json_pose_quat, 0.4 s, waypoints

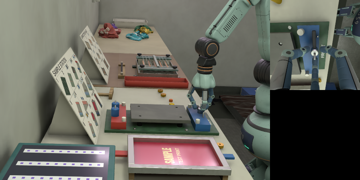R 277 80 65, -1 0 -100, -85 52 1, 33, tips 0 -25 146, 21 12 146, -21 12 147. Base. Camera 628 1444 561, -5 -95 -30, -100 4 5
{"arm": {"position": [0.277, 0.080, 0.065], "rotation": [0.004, 0.489, -0.872, -0.001], "gripper": 0.033, "thumb": [0.000, -0.025, 0.146], "index": [0.021, 0.012, 0.146], "middle": [-0.021, 0.012, 0.147]}, "base": [0.000, 0.000, 0.000]}

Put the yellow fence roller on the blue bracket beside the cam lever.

{"arm": {"position": [0.299, 0.051, 0.110]}}
